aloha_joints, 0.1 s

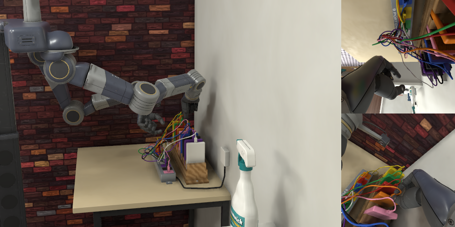R joints 16 69 -65 44 91 -66 -54, 635 -43 196, -1 7 -100, 33 94 7, 0, tips 15 38 124, 16 55 126, 7 45 63, -10 43 56, -22 42 51. L joints -4 28 -18 78 60 -83 141, 490 -109 201, 24 -97 -1, 38 8 92, 9, tips 15 -29 124, 15 -64 125, 6 -43 74, -10 -40 66, -22 -39 60. Torso joints 674. Base. Camera -204 -1754 739, 40 88 -26, 91 -41 -1
[-0.066, 0.488, -0.318, 1.365, 1.051, -1.446, 2.470, 0.10, 0.015, -0.029, 0.124, 0.015, -0.064, 0.125, 0.006, -0.043, 0.074, -0.010, -0.040, 0.066, -0.022, -0.039, 0.060, 0.280, 1.205, -1.129, 0.775, 1.583, -1.153, -0.940, 0.00, 0.015, 0.038, 0.124, 0.016, 0.055, 0.126, 0.007, 0.045, 0.063, -0.010, 0.043, 0.056, -0.022, 0.042, 0.051, 0.674, 0.000, 0.000, 0.000]

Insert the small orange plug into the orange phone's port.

[-0.065, 0.488, -0.318, 1.363, 1.051, -1.446, 2.468, 0.10, 0.014, -0.029, 0.125, 0.015, -0.064, 0.126, 0.006, -0.043, 0.074, -0.010, -0.040, 0.066, -0.021, -0.039, 0.060, 0.301, 1.186, -1.132, 0.815, 1.567, -1.123, -0.933, 0.00, 0.016, 0.050, 0.120, 0.018, 0.043, 0.121, 0.007, 0.045, 0.063, -0.010, 0.043, 0.056, -0.021, 0.041, 0.051, 0.674, 0.000, 0.000, 0.000]
